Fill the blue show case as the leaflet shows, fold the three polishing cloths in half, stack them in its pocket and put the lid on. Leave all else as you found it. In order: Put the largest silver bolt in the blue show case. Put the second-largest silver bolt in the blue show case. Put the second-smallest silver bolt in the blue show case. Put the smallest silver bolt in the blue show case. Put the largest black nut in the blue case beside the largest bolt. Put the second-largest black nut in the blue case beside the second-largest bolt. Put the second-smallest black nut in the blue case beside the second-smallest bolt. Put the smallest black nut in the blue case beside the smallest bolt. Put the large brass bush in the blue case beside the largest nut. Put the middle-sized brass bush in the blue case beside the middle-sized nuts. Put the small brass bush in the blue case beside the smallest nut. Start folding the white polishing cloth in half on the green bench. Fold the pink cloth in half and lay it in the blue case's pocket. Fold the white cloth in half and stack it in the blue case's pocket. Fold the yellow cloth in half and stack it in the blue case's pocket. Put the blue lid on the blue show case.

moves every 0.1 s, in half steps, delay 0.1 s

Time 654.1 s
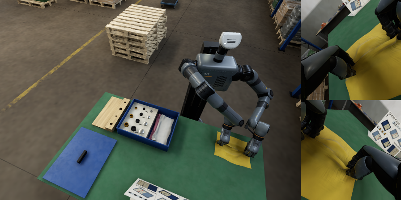C549 R644783389500600499466499406000t516532624i524548624m506549624r487547621e588675420 L682781371499600498543502590008t516468625i525440625m506446625r487445621e737734472

Lm500505500r500505500
L502506498t501492498i500501500m500500499r500502500
Lt501487497i500503499m500501498
Lt501483496i500505498m500502498
Lt501486496i500505498
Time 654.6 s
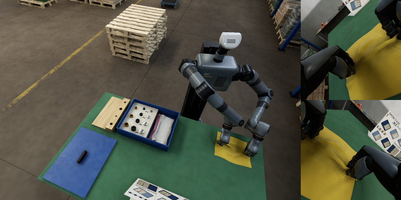C549 R645783388500600499466499406000t516532624i524548624m506549624r487547621e588675420 L682781371499600498543502590001t517463623i524442624m506448624r487450621e738733472

hold
L500504500
L500506500
hold
hold
hold
hold
hold
hold
hold
hold
L500508500
hold
L500506502
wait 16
R498502498 L500504500t501492498i500502500
hold
R500500500 L502502500
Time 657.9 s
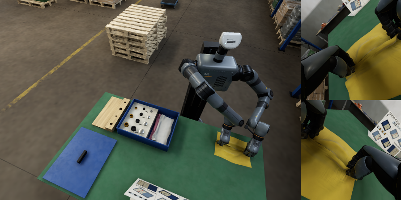C549 R644783388500600499466500406000t516532624i524548624m506549624r487547621e588675420 L682781371499600498543502590000t517459623i524443624m506447625r487450621e737734472

Li500503499
R500498500 L500502500t501492497r500501500
L500500502
R500496498 L500498502
R500496498 L500496500
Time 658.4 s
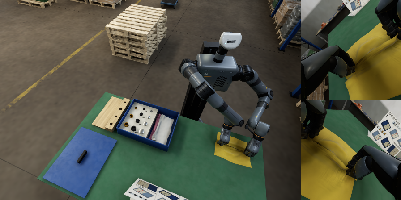C549 R644782388500600499466499406000t516533624i524548624m506549624r487547621e588675420 L682781371499600498543502590000t517459623i524443624m506447625r487451621e738733472

R500494500 L500494500
R500494502 L500494500
R500492500 L500492500
R500490500 L500490500
R500490500 L500490500
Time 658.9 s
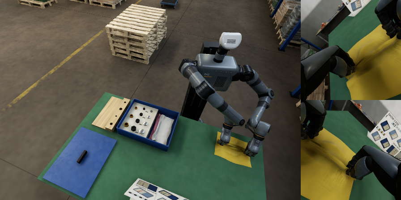C549 R644780388500600499466499406000t516533624i524548624m506548624r487547621e587673420 L682779371499600498543502590000t517459623i524443624m506447625r487451621e738733472

R500492500 L500492500
R498492500 L500492500
R498494502 L498492500
R500494502 L498494500
L500496500
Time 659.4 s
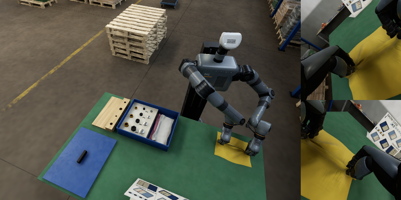C549 R644778388500600499466499406000t516533624i524548624m506548624r487547621e586672420 L682777371499600498543502590000t517459623i524443624m506447625r487451621e738732472

R500498500
hold
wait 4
R500496500 L500496500
R500492500 L500492500500498500500
R500488500 L500488500
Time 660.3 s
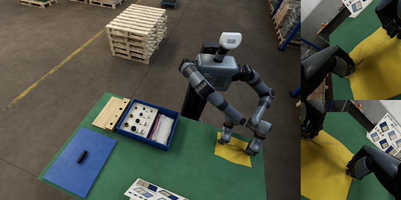C549 R644777388500600499466499406000t516533624i524548624m506548624r487547621e586671420 L682776371499600498542502591000t517459623i524443624m506447625r487451621e739732471

R500486500500502500500 L500486500
R500484500 L500484500
R500484500 L500482500
R498482500 L500480500
R498478500 L498478502502498500500
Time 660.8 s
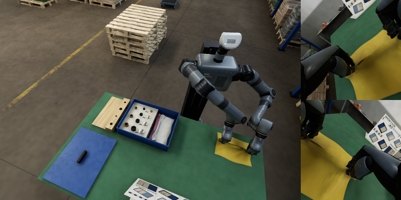C549 R644773388500600499465499406000t516533624i524548624m506548624r487547621e585669420 L682772371499600498542502591000t517459623i524443624m506447625r487451621e739731471

R500476500 L498478502
R500478500502502500500 L500478500
R500478500 L500478500
R500478500 L500476500
R500478502 L500476500
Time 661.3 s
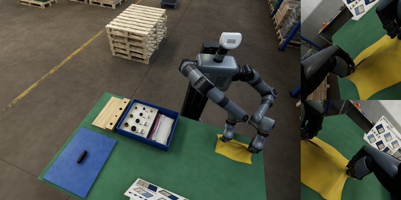C549 R644767388500600500464500407000t516533624i524548624m506548624r487547621e583665421 L682766371499600499541501591000t517459623i524443624m506447625r487451621e740729470

R500478500 L500476500
R500478500500502500500 L498478500
R500478500 L498478500500498500500
R500478500 L500478500
R500478500 L500476500
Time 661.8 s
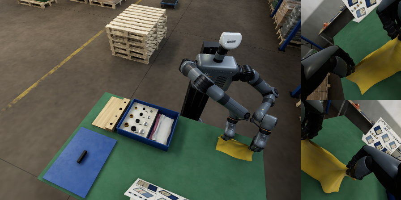C549 R644761388500600500464500407000t516533624i524548624m506548624r487547621e582661421 L682760371499600499540501591000t517459623i524443624m506447625r487451621e741727469

R500478500 L500476500
R500478502500502500500 L500478500
R498478502 L500478500
R498476500 L500476500
R500476498 L500476500500498500500
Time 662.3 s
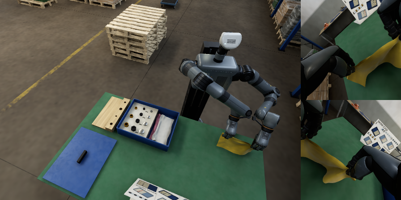C549 R644755388500600500463500407000t516533624i524548624m506548624r487547621e580658422 L682753371499600499540501591000t517459623i524443624m506447625r487451621e742725467

R500478500 L500478500
R500480502 L500480500
R500480500502502500500 L500480500502500500500
R500482500 L498480500
R500484500 L498482500
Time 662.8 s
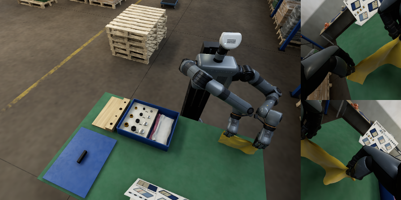C549 R644749388500600501462501407000t516533624i524548624m506548624r487547621e578655423 L682747371499600500540501592000t517459623i524443624m506447625r487451621e743723466

R500486500 L500486502500498500500
R500488500500502498500 L500488502
L500494500
R500498500500500500500
hold
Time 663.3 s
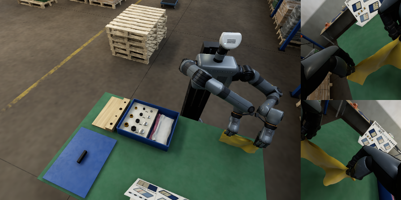C549 R644746388501600501461501408000t516533624i524548624m506548624r487547621e577653424 L682744372499600500539501592000t517459623i524443624m506447625r487451621e743722465

hold
hold
hold
hold
hold
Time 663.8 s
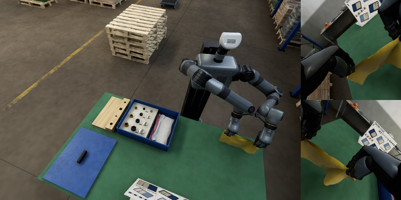C549 R644746388500600501461501408000t516533624i524548624m506548624r487547621e577653424 L682745372499600500539501592000t517459623i524443624m506447625r487451621e743722464

hold
hold
hold
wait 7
R496498500 L502496498
R494496500 L502494496
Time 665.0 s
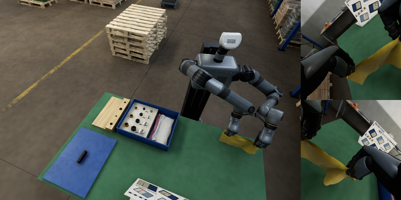C549 R644746388500600501461501408000t516533624i524548624m506548624r487547621e577653424 L682745371499600500539501592000t517459623i524443624m506447625r487451621e743722464

R494494498 L502492494
R496492496 L500492494
R498492496 L498492496
R498492496 L498494496
R498492496 L500494496
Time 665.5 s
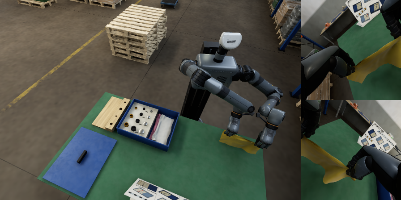C549 R643744387500600501461501408000t516533624i524548624m506548624r487547621e576653424 L682743370499600500539501592000t517459623i524443624m506447625r487451621e743721463

R498494496 L500494496498502498500
hold
L500498500500500500500
hold
hold
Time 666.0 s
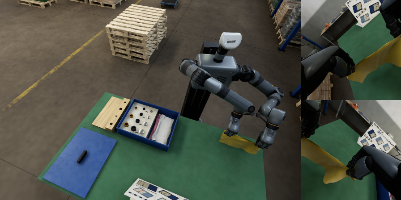C549 R643743387501600501461501408000t516533624i524548624m506548624r487547621e575652424 L682742369500600499539501592000t517459623i524443624m506447625r487451621e743721462

hold
B500500499
B500500492
B500500477
L496500500 B500500460
